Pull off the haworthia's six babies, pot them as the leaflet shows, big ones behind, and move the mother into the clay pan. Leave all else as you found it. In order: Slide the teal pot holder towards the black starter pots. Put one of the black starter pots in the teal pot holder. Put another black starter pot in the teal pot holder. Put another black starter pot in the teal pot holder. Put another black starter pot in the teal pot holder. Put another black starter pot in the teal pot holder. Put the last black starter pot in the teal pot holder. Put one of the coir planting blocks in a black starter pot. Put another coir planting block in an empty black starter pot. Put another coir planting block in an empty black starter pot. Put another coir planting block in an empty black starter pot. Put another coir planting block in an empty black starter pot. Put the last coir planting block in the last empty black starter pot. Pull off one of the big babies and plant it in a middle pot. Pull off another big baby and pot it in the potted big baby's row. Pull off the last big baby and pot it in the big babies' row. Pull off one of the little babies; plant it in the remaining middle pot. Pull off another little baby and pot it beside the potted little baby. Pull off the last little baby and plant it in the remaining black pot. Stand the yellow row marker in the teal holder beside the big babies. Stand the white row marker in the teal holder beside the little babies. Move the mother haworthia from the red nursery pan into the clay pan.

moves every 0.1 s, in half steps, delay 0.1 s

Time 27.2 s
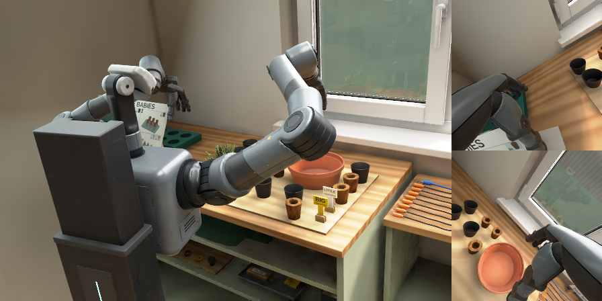C524 R555619577500600500542500591096t517487622i529606624m506607625r482607621e536592467 L445630645500600501459501409096t517513622i529394623m506393625r482393621e353622611

hold
R500498500 L500498500
R500490500e500490500 L500490500e500490500
R500482500e500480500 L500482500e500480500
R500474500e499472498 L499472498e500472500
R499466498e500464500 L499466498e500466500
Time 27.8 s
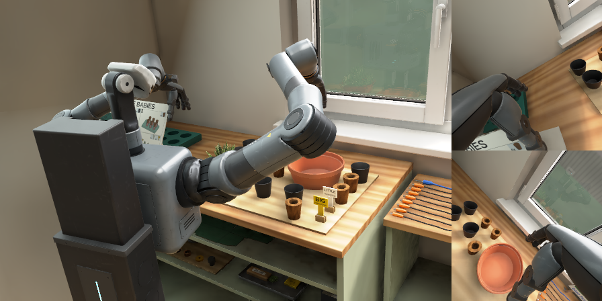C524 R555617577500600499542500591096t517487622i529606624m506607625r482607621e536590467 L445627645500600501459501409096t517513622i529394623m506393625r482393621e353620611

R500458500e500458500 L500458500e500458500
R500450500e503458501 L500450500e502454499
R500446500e505462503 L498448501e503454501
R500450500e503460503 L500450500e503456501
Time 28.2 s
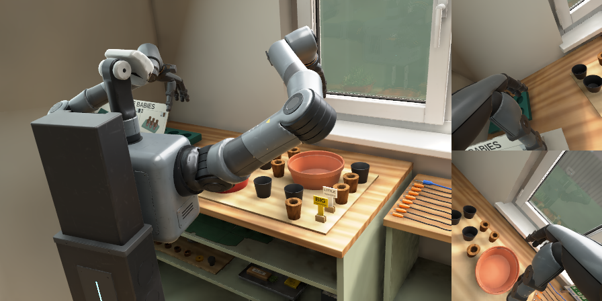C524 R555607577500600499542501591096t517487622i529606624m506607625r482607621e536582467 L445618645500600501459501409096t517513622i529394623m506393625r482393621e353611611

R500458500e500458500 L500456500e500458500
R500460500e500458500 L500460500e500458500
R498458501e500458500 L500460500e500458500
R500458500e500458500 L500458500e500458500
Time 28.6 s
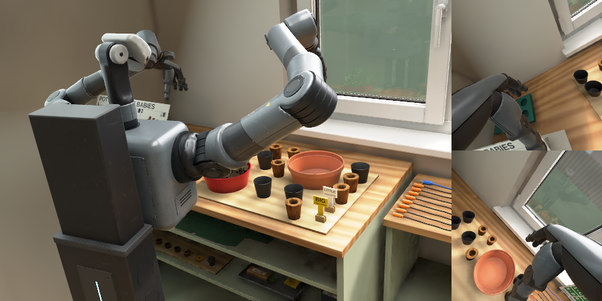C524 R555597577500600500542500591096t517487622i529606624m506607625r482607621e537573467 L445608645500600501459501409096t517513622i529394623m506393625r482393621e354602611

R499456498e500458500 L500456500e500458500
R499458498e497458499 L500458500e500458500
R500462500e498460501 L500462500e500462500
R500464500e500462500 L498464501e500464500
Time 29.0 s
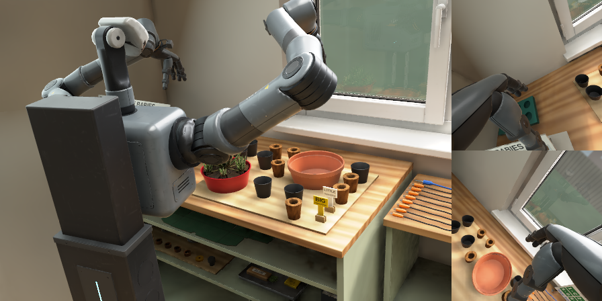C524 R555587577500600499542500591096t517487622i529606624m506607625r482607621e536561467 L445597645500600501459501409096t517513622i529394623m506393625r482393621e354590611

R500460500e502462499 L500460500e500460500
R500460500e500458500 L500460500e500458500
R500460500e500458500 L500458500e500458500
R500458500e500458500 L499458498e500458500
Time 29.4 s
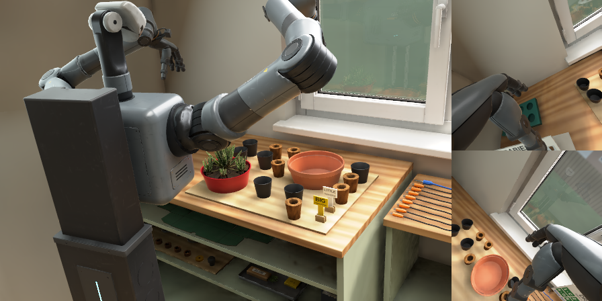C524 R555579577500600500542500591096t517487622i529606623m506607625r482607621e537554467 L445590645500600501459501409096t517513622i529394623m506393625r482393621e354584611

R500458500e500458500 L500458500e500458500
R500460500e500458500 L500460500e500460500
R500458500e500458500 L500458500e500458500
R500456500e500458500 L500456500e500458500
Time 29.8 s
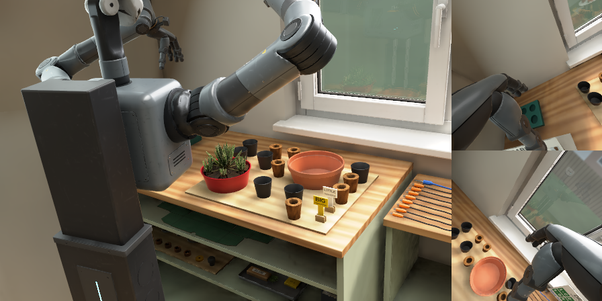C524 R555570577500600499542501591096t517487622i529606624m506607625r482607621e537545467 L445581645500600501459501409096t517513622i529394623m506393625r482393621e354574611

R500458500e500458500 L500458500e500458500
R498460501e497458499 L500460500e497458499
R498462501e500460500 L500462500e497462499
R499460498e499460498 L498462501e500462500
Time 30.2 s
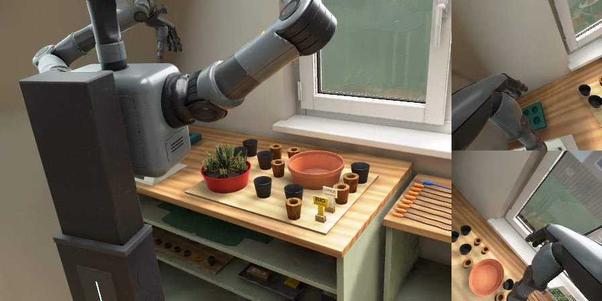C524 R555561577500600500542500591096t517487622i529606624m506607625r482607621e536536467 L445571645500600501459501409096t517513622i529394623m506393625r482393621e354565611

R500464500e497456497 L499466498e497462499
R500472500e495458497 L499472498e496466499
R500482500e497472497 L500480500e497476499
R500490500e499488498 L500490500
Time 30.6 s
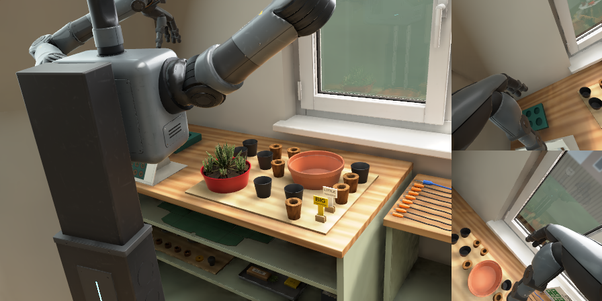C524 R555553577500600499542500591096t517487622i529606623m506607625r482607621e536525467 L445563645500600501459501409096t517513622i529394623m506393625r482393621e353556611

hold
hold
hold
hold
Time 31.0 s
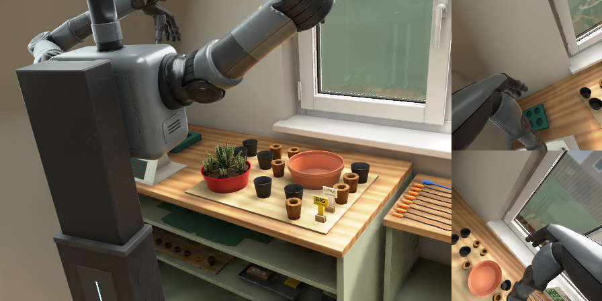C524 R555552577500600499542501591096t517487622i529606623m506607625r482607621e536525467 L445563645500600501459501409096t517513622i529394623m506393625r482393621e353555611

hold
B497500495
B488500482
R501498496 B476501464
R500496485 L501494489 B465502448
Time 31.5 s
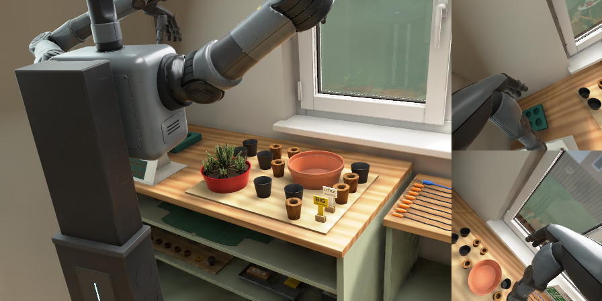C524 R555552574500600499543501590096t517487622i529606623m506607625r482607621e534525463 L447563644500600500457500410096t517513622i529394623m506393625r482393621e354555610

B458502439
B455503436
B455503436
B459502441
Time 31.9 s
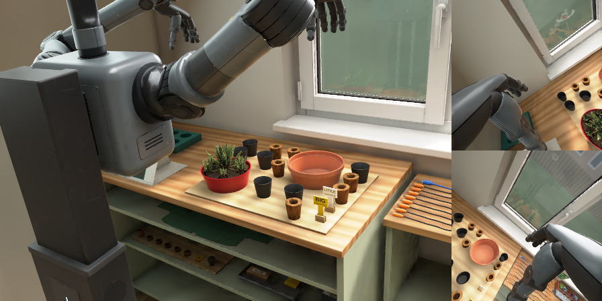C524 R557552532500600500558500581096t517487622i529606623m506607625r482607621e517525429 L464562620500600501442501419096t517513622i529394623m506393625r482393621e366555606

B466502453
B476501467
B488501484
R505502509 L502504508 B501500493
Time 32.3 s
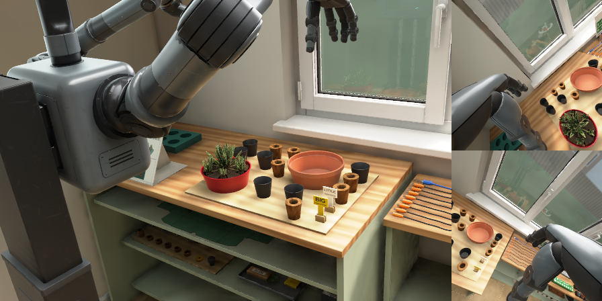C524 R552551498500600500570500571096t517487622i529606623m506607625r482607621e497525402 L473562599501600501430501429096t517513622i529394623m506393625r482393621e376555601

B514500483
L506506511 B527499464
L510504505 B538498446
R511506496 L514502498 B546497436
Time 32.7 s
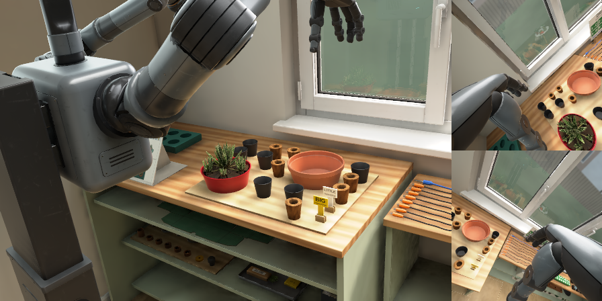C524 R556551495500600500574500567096t517487622i529606623m506607625r482607621e497525401 L482562600501600501426501432096t517513622i529394623m506393625r482393621e386555606

R510506493 L513500494 B549497434
B548497436
B543498444
B535498456
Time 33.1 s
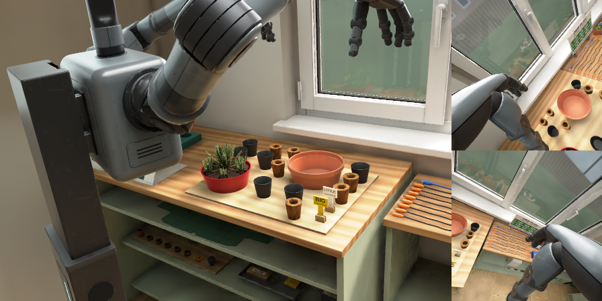C524 R575552477499600500586501551096t517487622i529606623m506607625r482607621e496525398 L524563595500600500414500448096t517513622i529394623m506393625r482393621e428555620

B522499471
R493496498 L491496499 B509500489
R489494499 L487494498
hold
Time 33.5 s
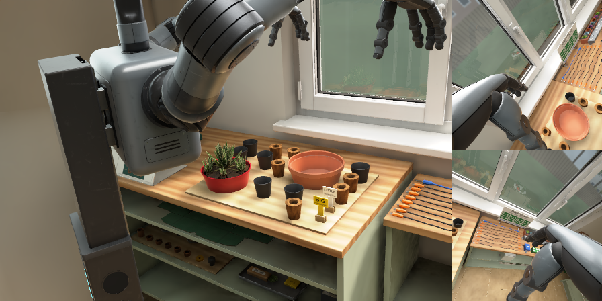C524 R583553468499600500590501543096t517487622i529606623m506607625r482607621e496525396 L544563591500600500410500457096t517513622i529394623m506393625r482393621e450555624

hold
hold
hold
hold
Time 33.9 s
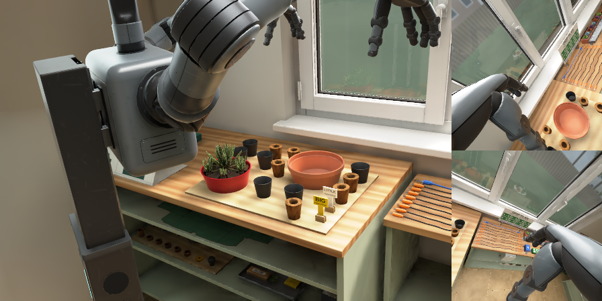C524 R581551469500600500590500543096t517487622i529606623m506607625r482607621e497525397 L541562591501600500410501456096t517513622i529394623m506393625r482393621e449555624

hold
R496498499
hold
hold
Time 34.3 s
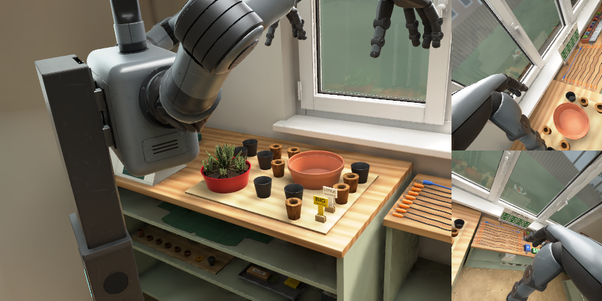C524 R582552469500600500590500543096t517487622i529606623m506607625r482607621e497525397 L541563591501600501410501456096t517513622i529394623m506393625r482393621e449555624

Lr500502500
Lr502520501
Lr504551488
Lr505562459
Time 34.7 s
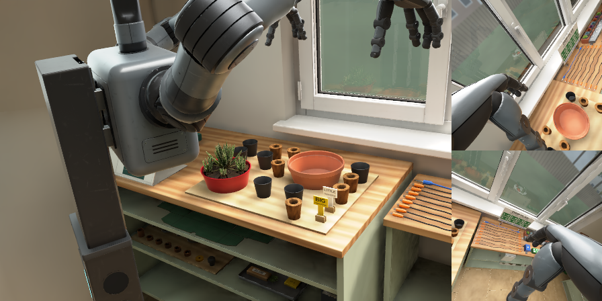C524 R582552469500600500590501543096t517487622i529606623m506607625r482607621e497525396 L542563591500600500410501456096t517513622i529394623m506393625r483406622e449555624

R498498501 Lr503543450
hold
Lr500502485
Lr500501494
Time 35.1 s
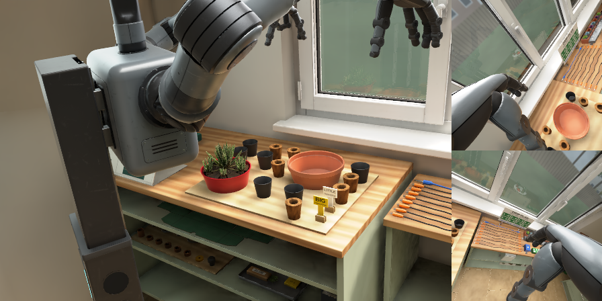C524 R582552469500600500590500543096t517487622i529606623m506607625r482607621e497525396 L541563591501600500410501456096t517513622i529394623m506393625r487460572e449555624

L500500500r500500495
L502508508496496501500
L509528529491488505500
L518558555482474508500e487512504
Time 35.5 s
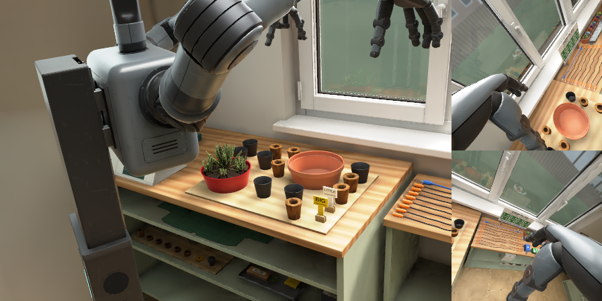C524 R582552469500600500590500543096t517487622i529606623m506607625r482607621e497525396 L542563592500600499411500455096t517513622i529394623m506393625r487460567e449556624

L522592588472460511500e477518507
Re500500500 L515622619467446515500e473522507
L497654650466432517500e467528508
L468682676468418519500e458532507
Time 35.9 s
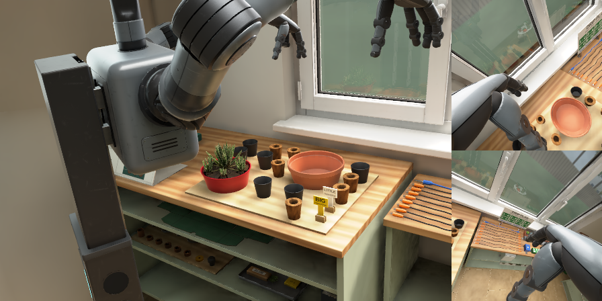C524 R582552469500600500590500543096t517487622i529606623m506607625r482607621e497524397 L545582609494598479427482434096t517513622i529394623m506393625r487460567e445559625

L430698695472408517500e452524507
R498500501 L385706705481402519500e451524505
L338698709492400519500e451526503
L298678701502402518500e446524501
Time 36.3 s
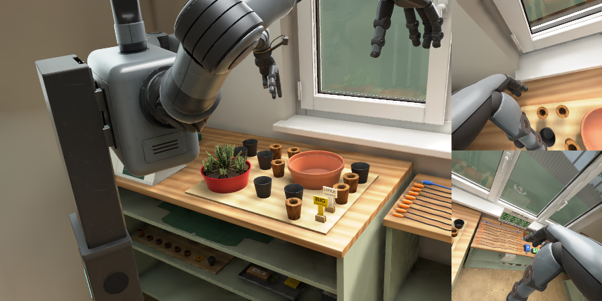C524 R582552469500600500590500543096t517487622i529606623m506607625r482607621e497525396 L531624649503590457487457411096t517513622i529394623m506393625r487460567e436566627

L271648682512408517500e448516500
L263610658518418517500e451512497
L276574628523430518500e461510496
L306542597524444515500e468504498
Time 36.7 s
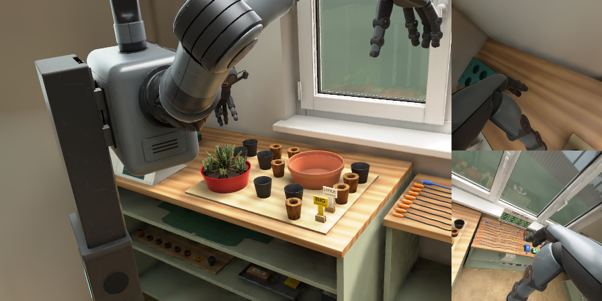C524 R582552469500600500590500543096t517487622i529606623m506607625r482607621e497525397 L484658690517593468552464423096t517513622i529394623m506393625r487460567e426570626

L352520568521460512500
L402506542513476508500
L455502518508490504500
L489500506
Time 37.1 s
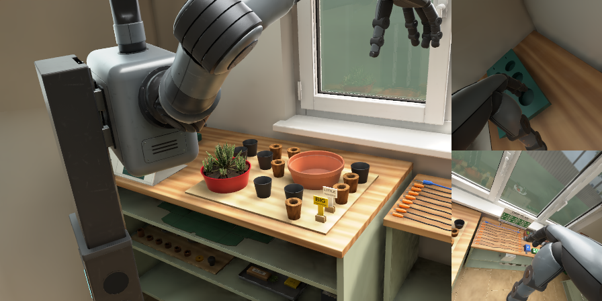C524 R582552469500600500590500543096t517487622i529606623m506607625r482607621e497525397 L450664706516598486577479439096t517513622i529394623m506393625r487460567e420571626

L500500500
hold
Lt500499500m500501500
R501490497 L500502500t500495501i500504501m500505500
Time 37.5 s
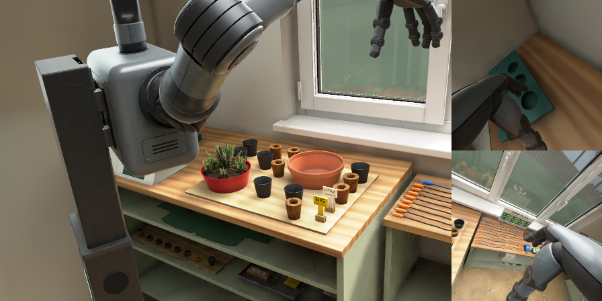C524 R582552469500600500590501543096t517487622i529606623m506607625r482607621e497525396 L449664707516598488577480440096t517513622i529394623m506393625r487460567e420571626

R503474495 L498508501t500494502
R504462492 L497510499t500492502i500504501m500505500
R508456491498500501500 L499510498t500495501i499506500m500505500
R508456491e541524504 L497508499m500505500
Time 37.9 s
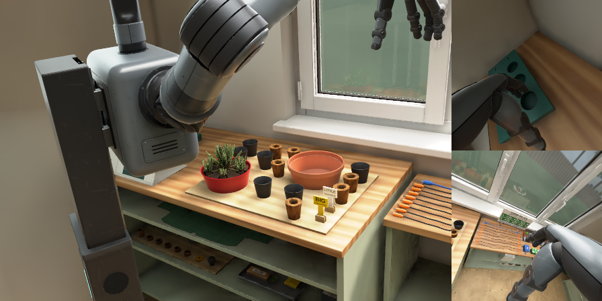C524 R582547468500600500590500543096t517487622i529606623m506607625r482607621e500527396 L449665707516598488577480440092t517507624i529398625m506398625r487460567e420572626

R508470481497498503500 L498508501t500497499i500505500m500505500
R506488467495496504500e492490502 L498510501t500497500i500505500m500505500
R504512459493496504500e472480498 L497512499t500496500i499505500m500505500
R502536453490498503500e457474497 L496512499t500495500i500505500m500505500
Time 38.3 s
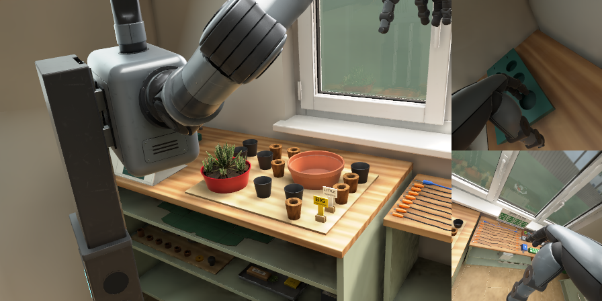C524 R584541463497600496589504545096t517487622i529606623m506607625r482607621e502528397 L448668707516598488577480440079t517502624i528406625m506405624r487460567e421574626

R501556449494498502500 L498510501501500502500i500505500m500505500
R497570444502500499500 L498512501t499496500i500505500m500505500
R491578438509504495500 L498512501t499496500i500505500m500505500
R477576436510504493500e412492494 L497512499t500496500i500505500m500505500
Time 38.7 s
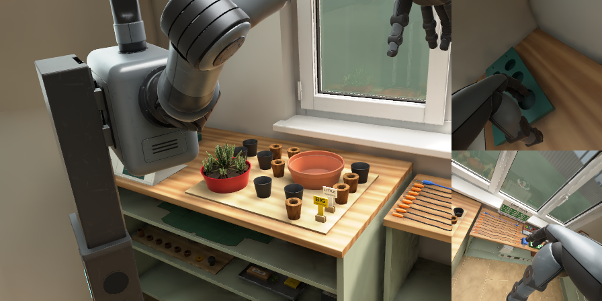C524 R584554451497600495589505545096t517487622i529606623m506607625r482607621e485521397 L448671707515598488578481440068t517497624i527413625m506411624r487460567e422576625

R462570441507504496500e424516484 L497510499t500496500i500505500m500505500
R448560449504502499500e429532481 L499512498t500496500i500505500m500505500
R445546459e437544480 L502512499t500496500i500505500m500505500
R457530472e460558475 L501512502t500496500i500505500m500505500
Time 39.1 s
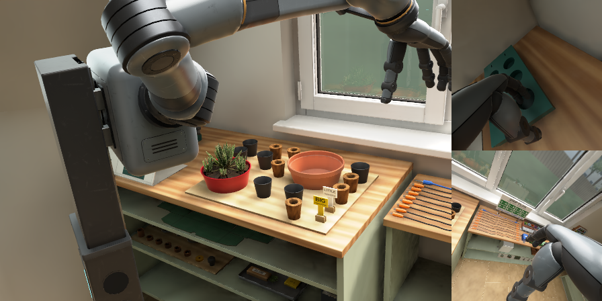C524 R577567440500600500590499544096t517487622i529606623m506607625r482607621e473525394 L447673707515598488578481440058t517492624i527418625m506417625r487460567e423577625

R471518482e485578467 L499510503t500496500i500505500m500505500
R485510492e501558477 L500510500t500496500i500505500m500505500
Re503522491 L499512498t500496500i500505500m500505500
L498512501t500496500i500505500m500505500
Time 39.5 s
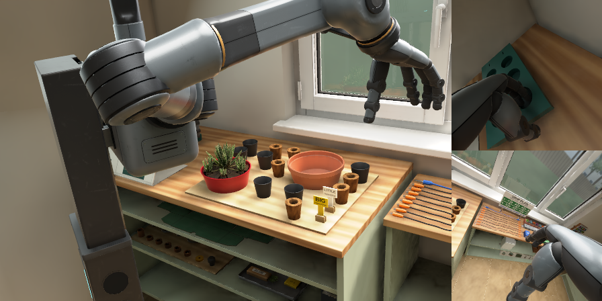C524 R569572436500600501590499544096t517487622i529606623m506607625r482607621e467538388 L448675707515598488577481440048t517488624i526424625m506423625r487460567e424579625

L499512503t500495500i500505500m500505500
L500512500t500495500i500505500m500505500
L502510499t500495500i500505500m500505500
L504508499t500495500i500505500m500505500
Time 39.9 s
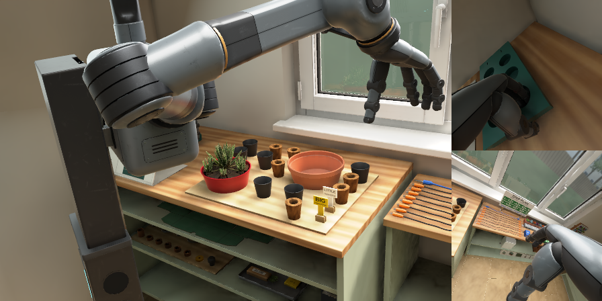C524 R569572436500600500590500544096t517487622i529606623m506607625r482607621e467539388 L447678707515598488578481440036t517482624i526430625m506429625r487460567e425582625

Lt500495500i500504500m500505500
Lt500495500i500504500m500505500
Lt500495500i500499500m500505500
Lt500498500i500499500m500501500
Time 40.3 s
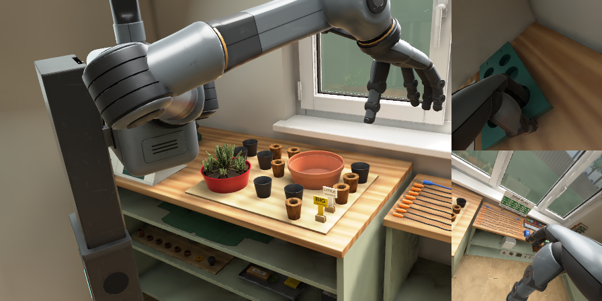C524 R569572436500600500590500544096t517487622i529606623m506607625r482607621e468539388 L447678708515598489578481440024t517477624i525436624m506435625r487460567e426582624

Lt501489497i500504499m500504498r500499499
Lt502477493i499511497m500510495r500500497
Lt503468488i499516495m500515493
Lm500515493r500500497
Lt504469489i499516495m500516494r500500497
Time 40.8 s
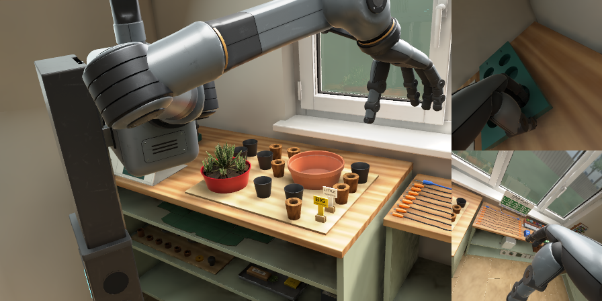C524 R569572435500600500590500544096t517487622i529606623m506607625r482607621e467539388 L447678707515598489578481440021t517474623i525437624m506436624r487460564e426582624

L511502494r500500497
L522500489r500500497
L538500482
L550498478m500517492r500499497
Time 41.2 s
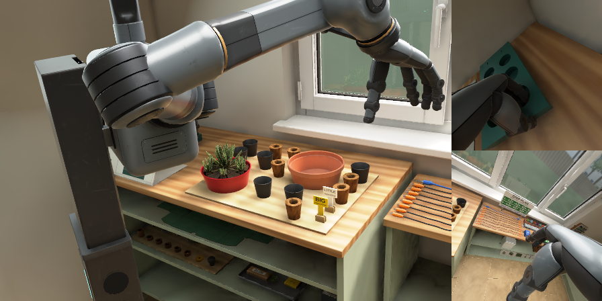C524 R569572436500600500590500544096t517487622i529606623m506607625r482607621e468539388 L448678707514598489578482440020t517473623i525436625m506436625r487460561e426582625

L557498474
L559498473
L559498475r500499499
L557498475
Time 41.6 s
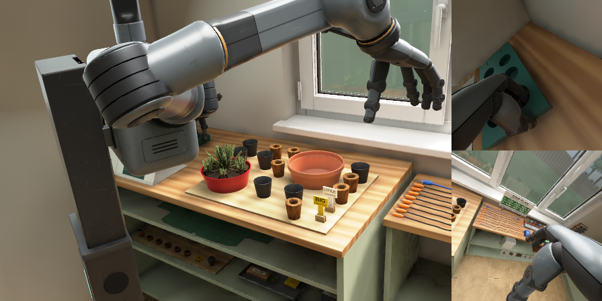C524 R569572436500600500590500544096t517487622i529606623m506607625r482607621e467539388 L460678702514598489578482440020t517473623i525436625m506436625r487459558e429582625

L555498474
L557498474i499517494r500499499e526498502
L559498475
L559498475
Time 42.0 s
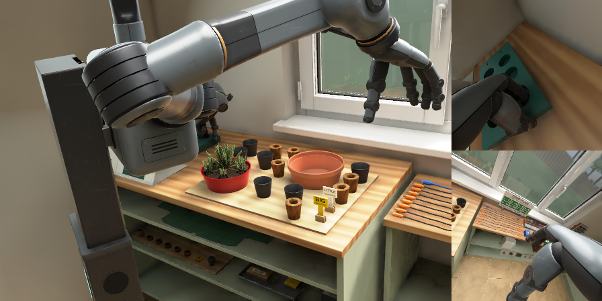C524 R569572436500600500590500544096t517487622i529606623m506607625r482607621e467539388 L470678697514598489578482440020t517473623i525436625m506436625r487458557e432582625

L559498473
L557498474
L557498475
L559498475
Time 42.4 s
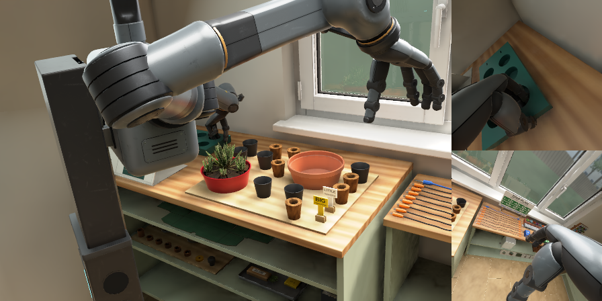C524 R569572436500600500590500544096t517487622i529606623m506607625r482607621e467539388 L483678692515598489578482440020t517473623i525436625m506436625r486457556e439584623

L559498473
L559498473
L557498475
L557498475
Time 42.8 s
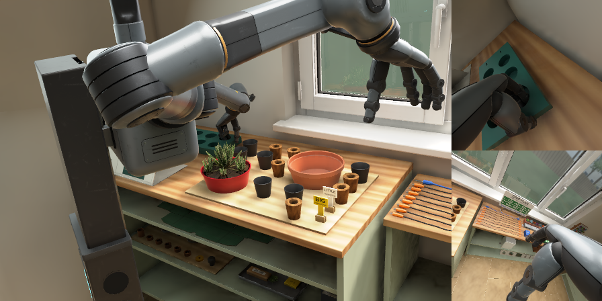C524 R569572436500600500590500544096t517487622i529606623m506607625r482607621e467539388 L493678687515598489578481440020t517473623i525436625m506436625r486457556e444585622

L555498474
L549498476
L541500483
L529502486
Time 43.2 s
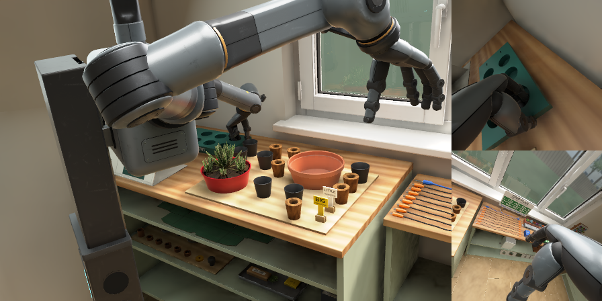C524 R569572436500600500590500544096t517487622i529606623m506607625r482607621e467539388 L503678682515598489578482440020t517473623i525436625m506436624r486457556e452588619

L518502490
hold
hold
hold
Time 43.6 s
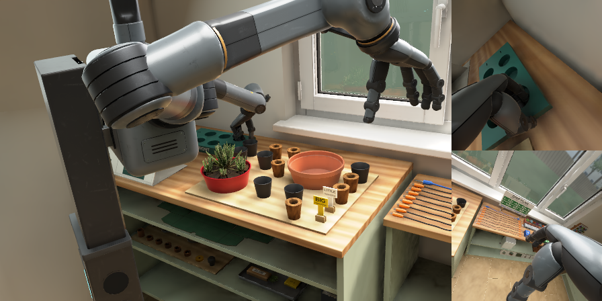C524 R569572436500600500590500544096t517487622i529606623m506607625r482607621e467539388 L507678681515598489578482440020t517473623i525436625m506436624r486457556e455588618

hold
hold
hold
R502502499
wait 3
Lt502483495i499510497m500509496
L508504498t500498500i500501500m500501500
Lt500501500i500499500m500499500
Lt500501500i500498500m500499500
Lt500502500i500498500m500499500
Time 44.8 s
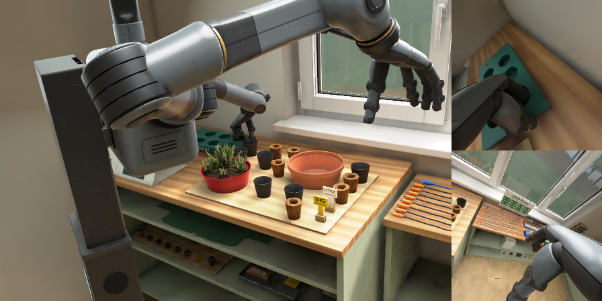C524 R569572435500600500590500544096t517487622i529606623m506607625r482607621e467539388 L507678681515598489578482440023t517475624i525435625m506435625r486457556e455589618

L506504498t500503500i500498500m500498500
Lt500507500i501491500m500492500r500501503
R503500501 Lt500511500i501484500m500485499r500502506
Lt500514500i502477500m500478499r500503507
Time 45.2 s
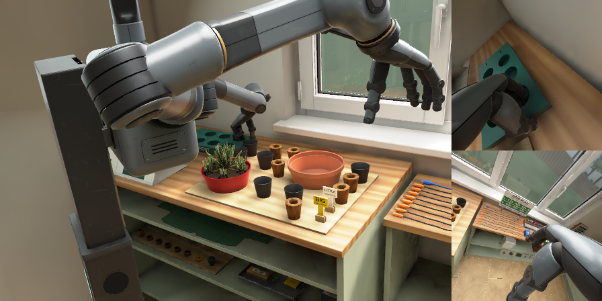C524 R569572435500600500590500544096t517487622i529606623m506607625r482607621e467539388 L507678681515598489578481440033t517479624i526431624m506430625r487458558e455589618

R503500503 L498506501t500516500i503471499m500474498r500501506
R502498506 L494508502t500517500i503467497m500472497r500500504
L490510503t500515499i503468494m500474496r500500503
R501498508 Lt500509500i503475494m500482497
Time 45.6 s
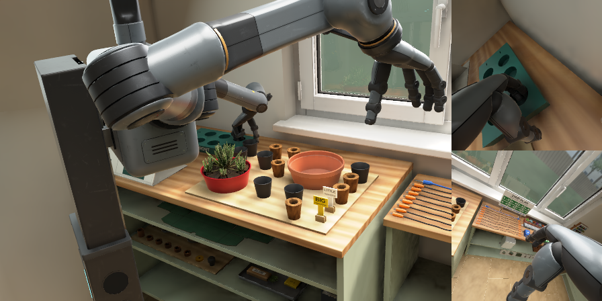C524 R570572435500600501590500543096t517487622i529606623m506607625r482607621e468538388 L509677680515598489577481439081t516499624i528402624m506401622r487460565e455588618

Li501491498r500500501
Li499510504m500485499
R497488505e500492500 L488502508i498515505m500486500e500490500
R498472507e500476500 L488486508497498499500i499513504m500487500e500472500
